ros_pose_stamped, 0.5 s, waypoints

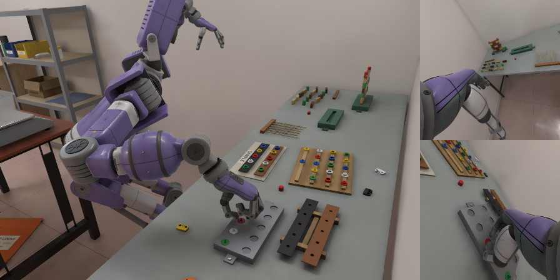R 332 -578 20, -5 -17 -98, 97 -25 0, 6, tips 17 32 106, 18 62 108, 7 44 74, -10 40 66. L 391 349 309, 0 0 -100, -100 0 0, 96, tips 15 12 123, 21 -106 124, 4 -106 125, -13 -107 122. Camera 202 -1178 541, 9 90 -43, 99 -13 -6
right_pose: {position: {x: 0.3324, y: -0.5776, z: 0.0203}, orientation: {x: 0.787, y: 0.611, z: -0.071, w: 0.054}}
right_gripper: {position: 0.0058}
right_thumb: {thumb_x: 0.0172, thumb_y: 0.0320, thumb_z: 0.1062}
right_index: {index_x: 0.0183, index_y: 0.0615, index_z: 0.1077}
right_middle: {middle_x: 0.0067, middle_y: 0.0439, middle_z: 0.0736}
right_ring: {ring_x: -0.0100, ring_y: 0.0401, ring_z: 0.0658}
left_pose: {position: {x: 0.3907, y: 0.3491, z: 0.3091}, orientation: {x: 0.707, y: -0.707, z: 0.000, w: 0.000}}
left_gripper: {position: 0.0960}
left_thumb: {thumb_x: 0.0150, thumb_y: 0.0120, thumb_z: 0.1231}
left_index: {index_x: 0.0211, index_y: -0.1057, index_z: 0.1242}
left_middle: {middle_x: 0.0040, middle_y: -0.1062, middle_z: 0.1253}
left_ring: {ring_x: -0.0125, ring_y: -0.1069, ring_z: 0.1215}

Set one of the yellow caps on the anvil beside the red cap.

right_pose: {position: {x: 0.3721, y: -0.5519, z: 0.0495}, orientation: {x: 0.788, y: 0.611, z: -0.058, w: 0.044}}
right_gripper: {position: 0.0065}
right_thumb: {thumb_x: 0.0172, thumb_y: 0.0319, thumb_z: 0.1062}
right_index: {index_x: 0.0182, index_y: 0.0615, index_z: 0.1077}
right_middle: {middle_x: 0.0067, middle_y: 0.0440, middle_z: 0.0738}
right_ring: {ring_x: -0.0099, ring_y: 0.0401, ring_z: 0.0659}
left_pose: {position: {x: 0.3908, y: 0.3490, z: 0.3091}, orientation: {x: 0.707, y: -0.707, z: 0.000, w: 0.000}}
